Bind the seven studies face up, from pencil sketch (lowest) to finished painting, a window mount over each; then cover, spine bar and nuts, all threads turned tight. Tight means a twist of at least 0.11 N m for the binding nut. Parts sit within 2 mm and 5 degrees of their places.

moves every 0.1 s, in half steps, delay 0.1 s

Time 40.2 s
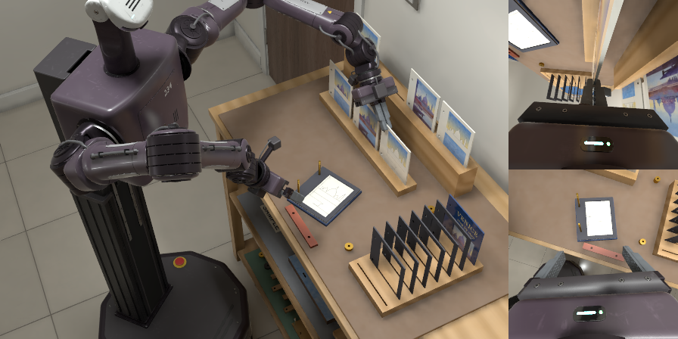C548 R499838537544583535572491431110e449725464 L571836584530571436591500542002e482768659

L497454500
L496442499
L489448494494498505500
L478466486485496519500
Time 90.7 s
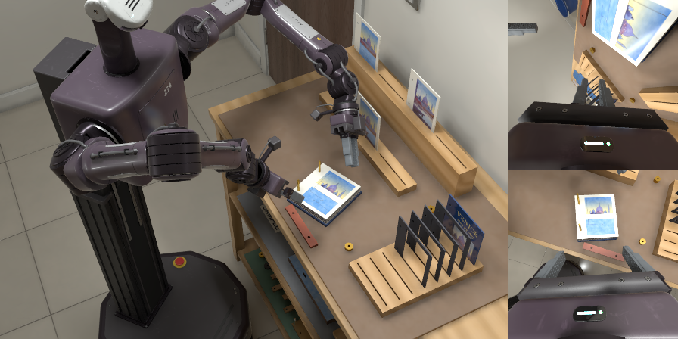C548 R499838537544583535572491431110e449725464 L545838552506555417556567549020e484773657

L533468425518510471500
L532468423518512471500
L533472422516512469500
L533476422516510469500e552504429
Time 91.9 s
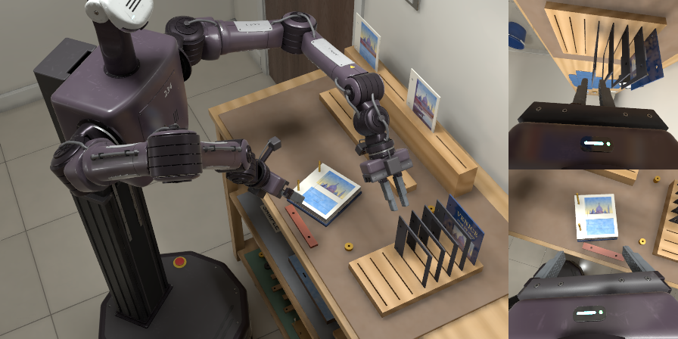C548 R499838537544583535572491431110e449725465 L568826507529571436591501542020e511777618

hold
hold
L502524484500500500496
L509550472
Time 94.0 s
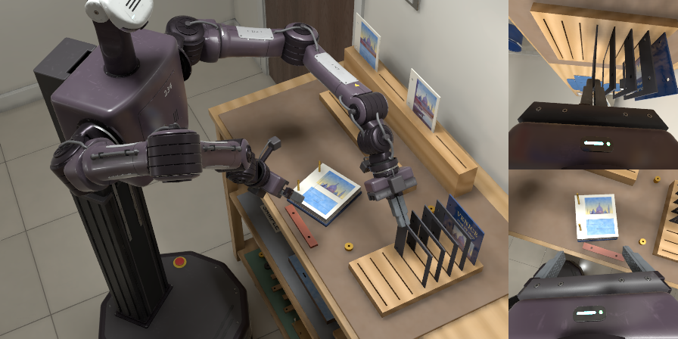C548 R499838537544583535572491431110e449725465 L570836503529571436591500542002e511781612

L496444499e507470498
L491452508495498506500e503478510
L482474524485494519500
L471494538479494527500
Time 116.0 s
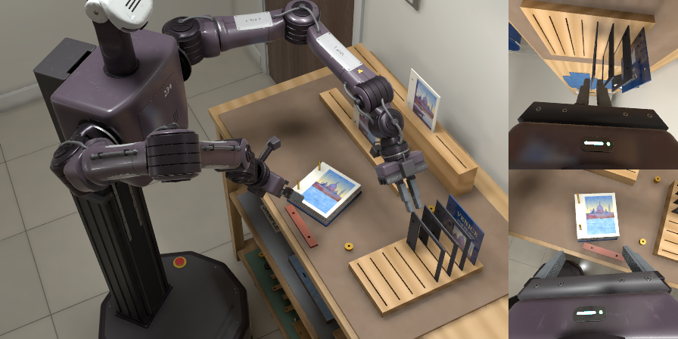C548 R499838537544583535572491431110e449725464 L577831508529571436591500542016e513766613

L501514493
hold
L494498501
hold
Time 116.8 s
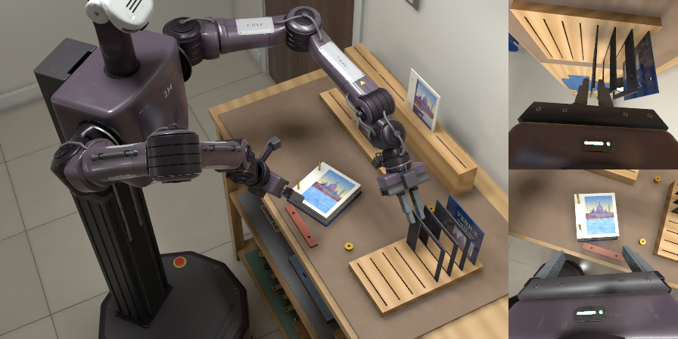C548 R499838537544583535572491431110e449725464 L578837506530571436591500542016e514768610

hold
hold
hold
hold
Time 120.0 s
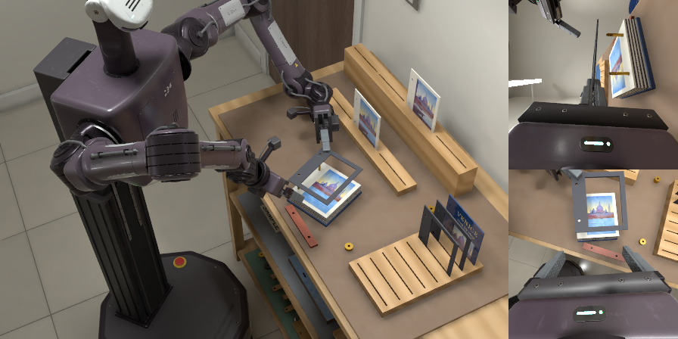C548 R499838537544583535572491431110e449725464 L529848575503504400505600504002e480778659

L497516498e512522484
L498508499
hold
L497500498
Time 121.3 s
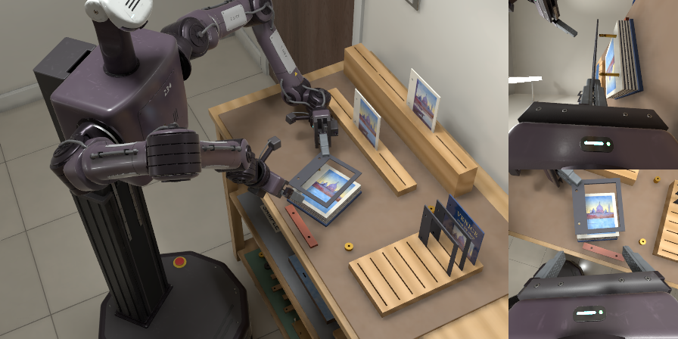C548 R499838537544583535572491431110e449725464 L529851575504502400504600502002e481783656

hold
L497500498
L497502498500502500500
L496504499
L496508499502500501500
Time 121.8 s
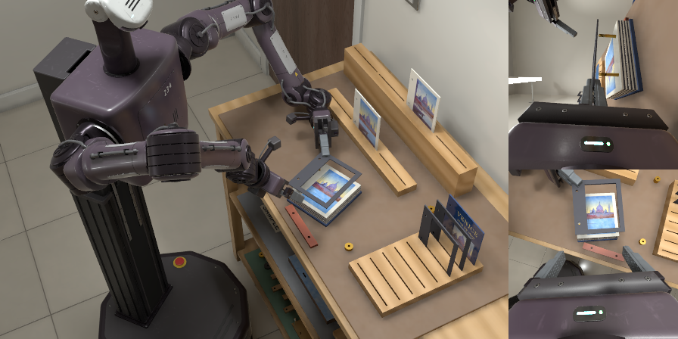C548 R499838537544583535572491431110e449725464 L529852575503502400504600502002e481783656

L498514499502500504500
L498518499504500505500
L497520498508500503500
L497520498507500501500
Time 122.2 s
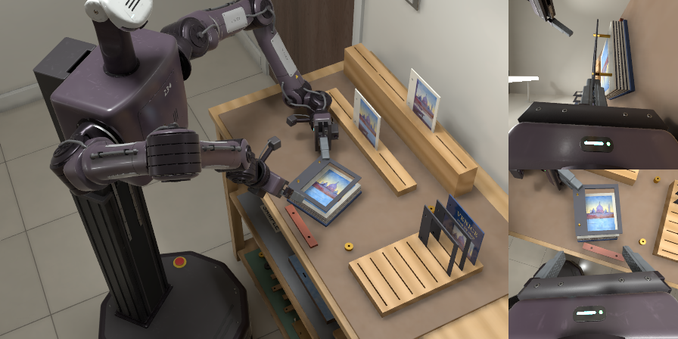C548 R499838537544583535572491431110e449725464 L529856575503505400501600505002e482785655

L497514500
hold
hold
hold
L497496498500500500510
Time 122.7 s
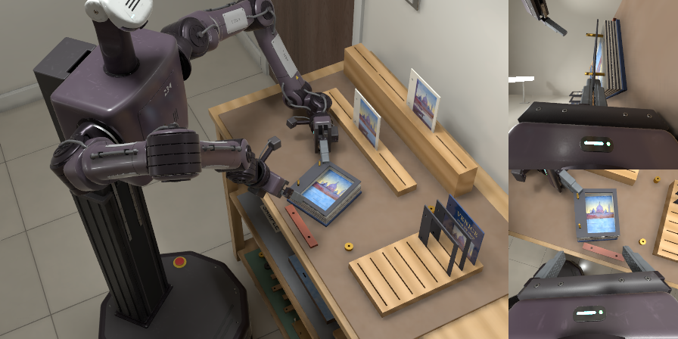C548 R499838537544583535572491431110e449725464 L529858575502507400501600507002e482786655

hold
hold
hold
hold
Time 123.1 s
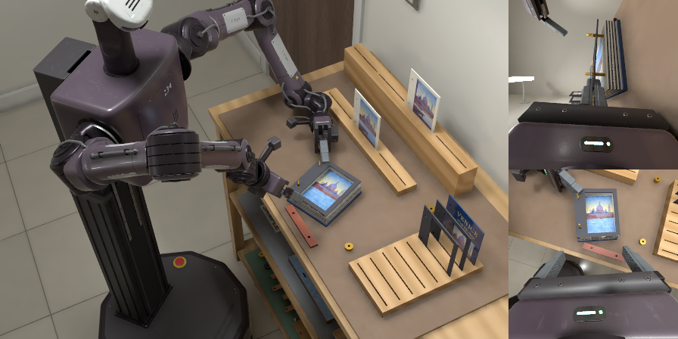C548 R499838537544583535572491431110e449725464 L529858575503507400501600507003e482786655

hold
L497498513506500499500
L497498540513500500500
L496494560517500501500
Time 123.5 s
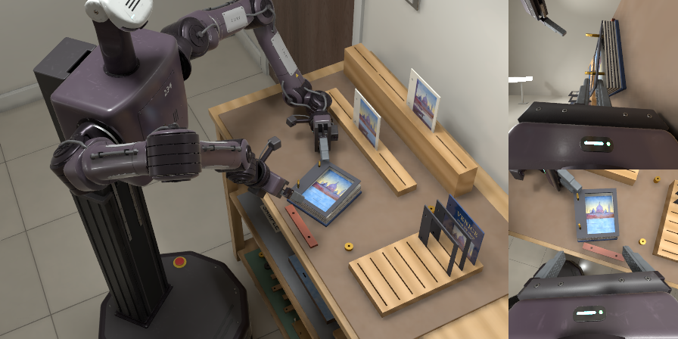C548 R499838537544583535572491431110e449725464 L529858577503510401501599510012e482784655

L494490566520500500500
L497474559521502493500
L500454546520506480500
L503444535519510472500
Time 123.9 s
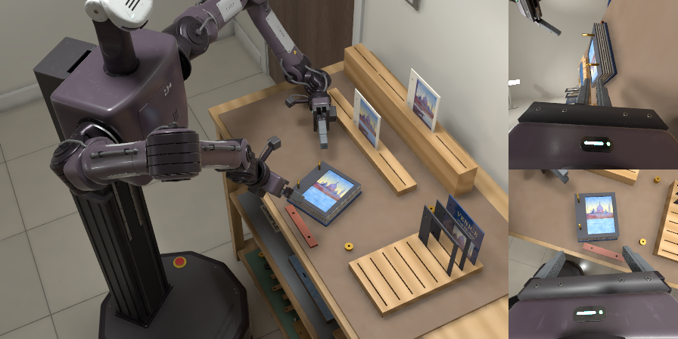C548 R499838537544583535572491431110e449725464 L529854591503524403505597525012e477772661

L504444534519510472500
L507448533518510471500
L510452536518512471500
L510454536518512471500
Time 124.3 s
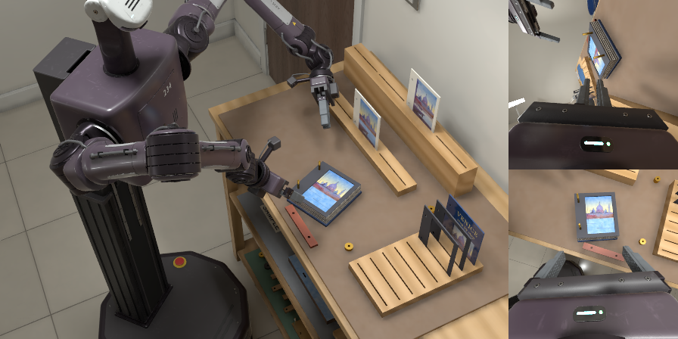C548 R499838537544583535572491431110e449725464 L531843598503537407528589536012e468759667

L511454534518510471500
L513458533518510471500
L515460532518512471500
L517462531519512469500
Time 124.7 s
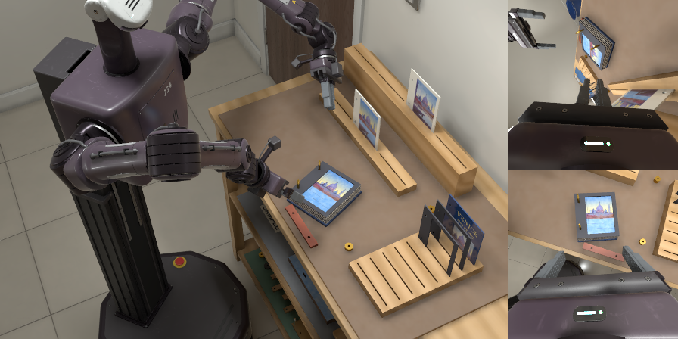C548 R499838537544583535572491431110e449725464 L534833606505549413550574544012e462751668

L519466528518510471500
L520470526518510471500
L522472527518510471500
L522476524518510471500
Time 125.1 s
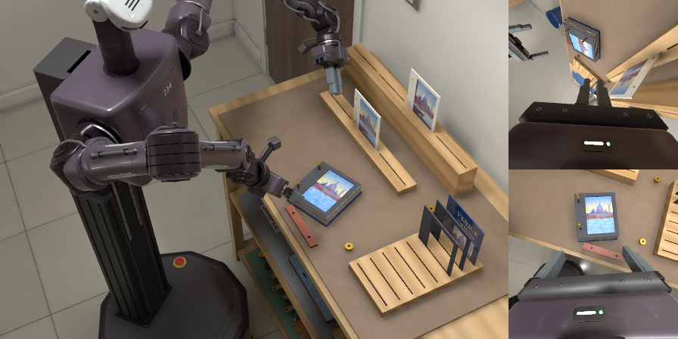C548 R499838537544583535572491431110e449725464 L539827613510559420569554549012e459744667

L523482523518510471500
L524486521518512471500
L527492521518512471500
L528496519518510471500
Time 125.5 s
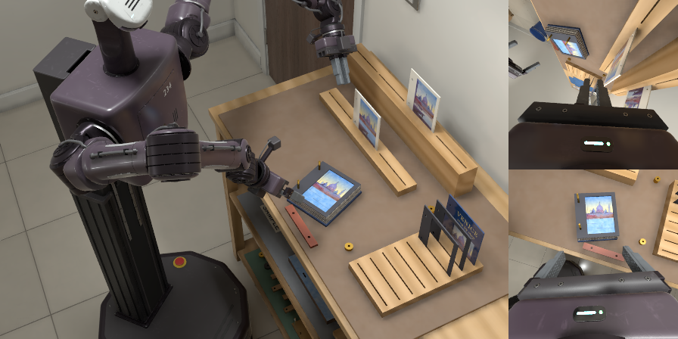C548 R499838537544583535572491431110e449725464 L545823618518566427582531548012e458740666

L529502518518510471500
L526506515516510472500
L523510513514508475500
L517508508511504483500
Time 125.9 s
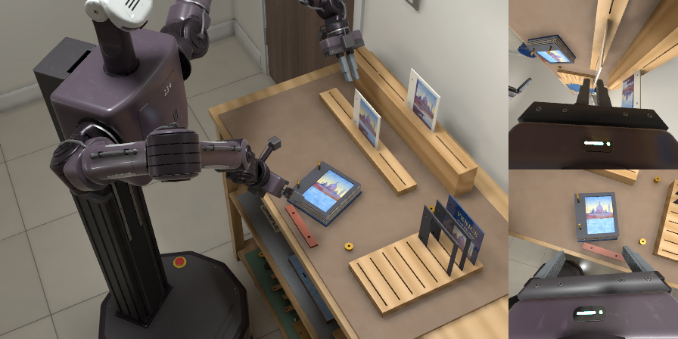C548 R499838537544583535572491431110e449725464 L551824622527570434590506543012e459738665

L506504502
L498500499501500498500
L496498499
hold
hold
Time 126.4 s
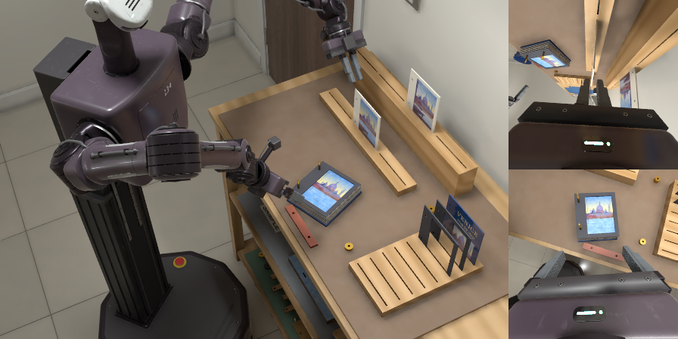C548 R499838537544583535572491431110e449725464 L553826623530571436591500542012e460738665

L502524484500500500504
L509550472
L510550475
L505534486
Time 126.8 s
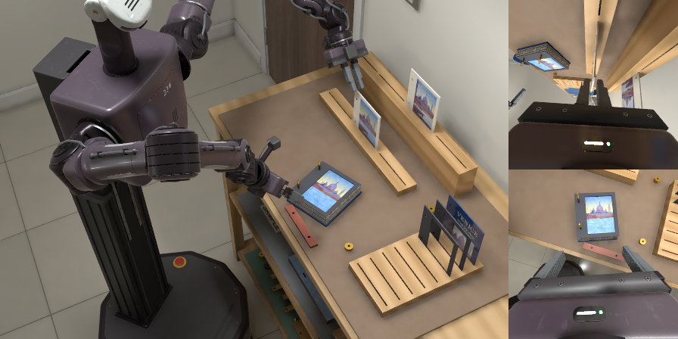C548 R499838537544583535572491431110e449725464 L555833619529571436591500542014e463742665

L498516493
hold
L496496499
hold
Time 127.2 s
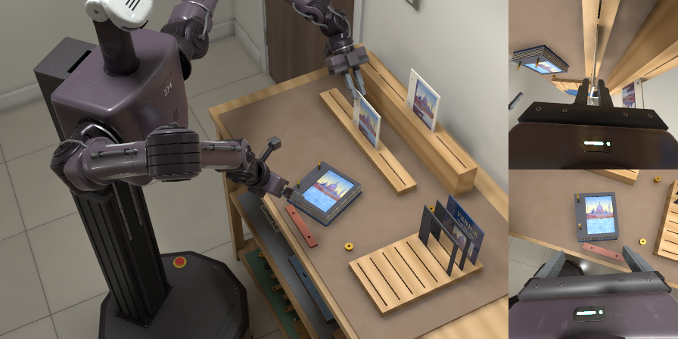C548 R499838537544583535572491431110e449725464 L555836618530571436591500542016e466745665

hold
hold
hold
hold
hold
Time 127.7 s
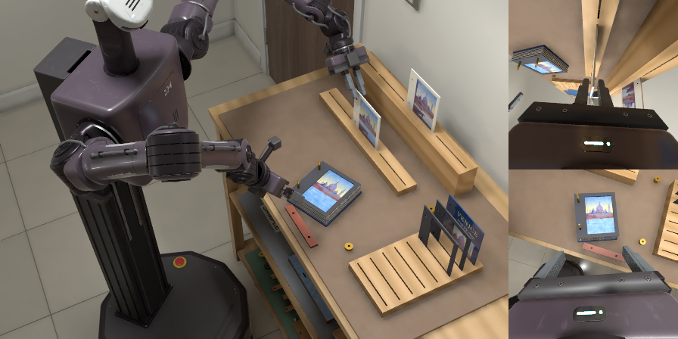C548 R499838537544583535572491431110e449725464 L555836618530571436591500542016e466745665

hold
L496498499498500499484
hold
hold
L498498499
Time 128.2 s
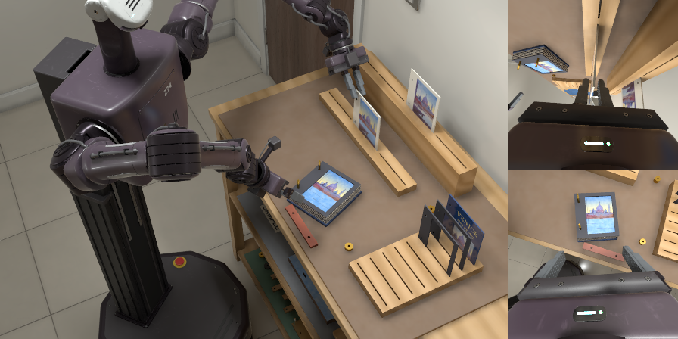C548 R499838537544583535572491431110e449725464 L555836618530570436591500542011e465745665

hold
hold
L496488499
L496472499
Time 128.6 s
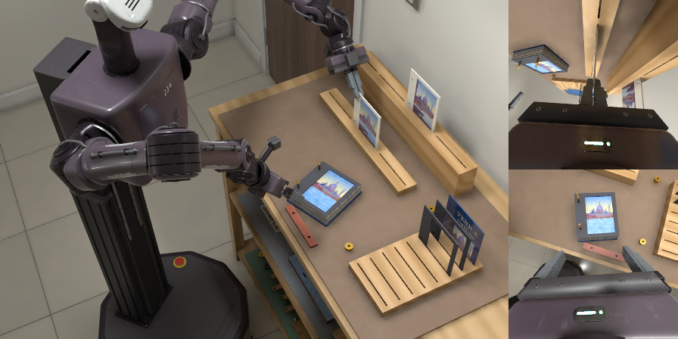C548 R499838537544583535572491431110e449725464 L555836618530570435591500542002e466745665

L498454499
L498442499
L492446494496500505500
L487466485488496519500
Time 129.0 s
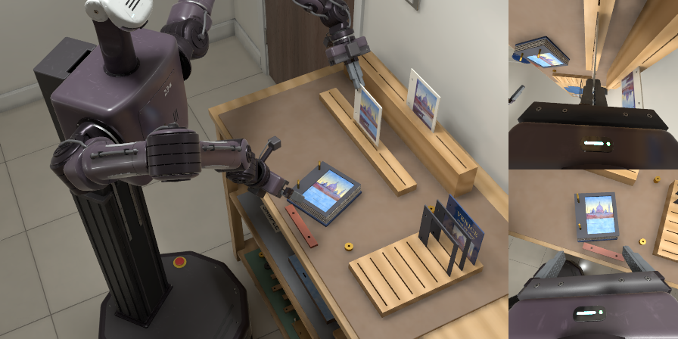C548 R499838537544583535572491431110e449725464 L555826618530570436591501542002e463741665

L483480477482494527500
L478486470479494527500
L474486465479494527500
L472488461479494527500
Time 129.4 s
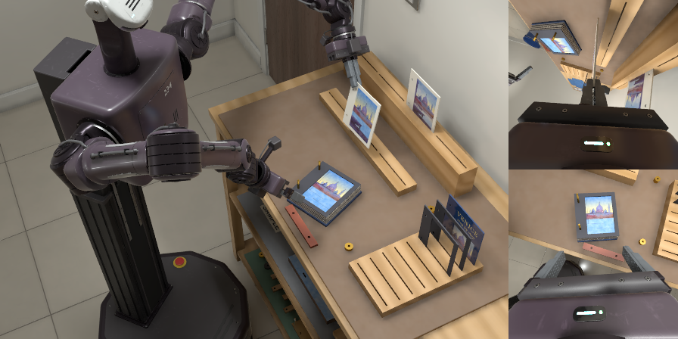C548 R499838537544583535572491431110e449725464 L552822613520566427586523545002e463742665

L471490460478494528500
L469494458480492530500
L470498457481492528500
L470502457479494527500
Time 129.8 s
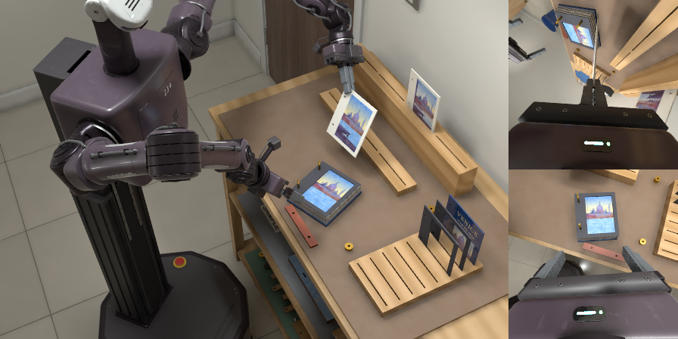C548 R499838537544583535572491431110e449725464 L546821604510557419576549543002e463746666

L470508457479494527500
L470512457479494527500
L472516458479492527500
L472520458481492528500
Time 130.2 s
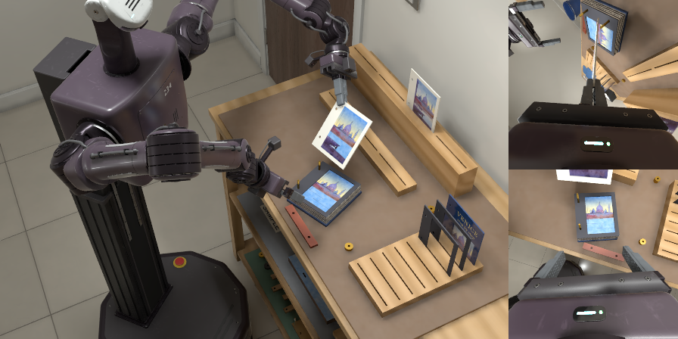C548 R499838537544583535572491431110e449725464 L540823594504545411561570537002e464751667

L472524461481494528500
L474528462479494527500
L475532463479492527500
L477532464481492528500
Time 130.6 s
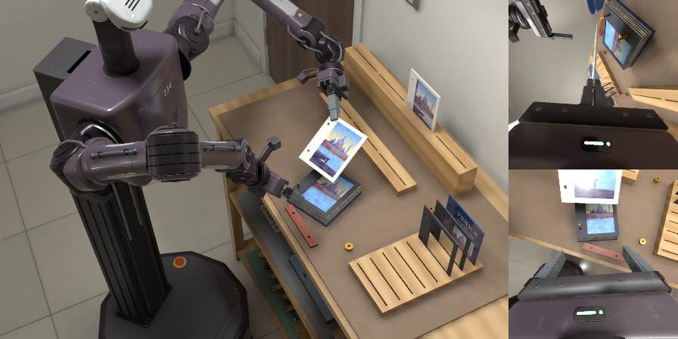C548 R499838537544583535572491431110e449725464 L535829586500531405542586528002e467757667

L477536467481492528500
L479538468481492528500
L482540471481492528500
L484544475481492528500
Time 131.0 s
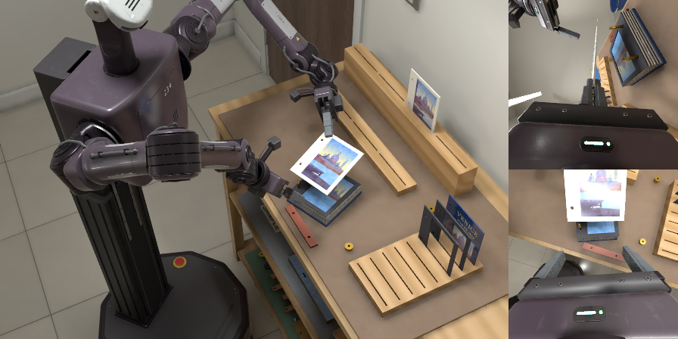C548 R499838537544583535572491431110e449725464 L531837579500519402524595518002e473765664

L488544480482494524500
L493540487484494521500
L493534492489496514500
L495524496
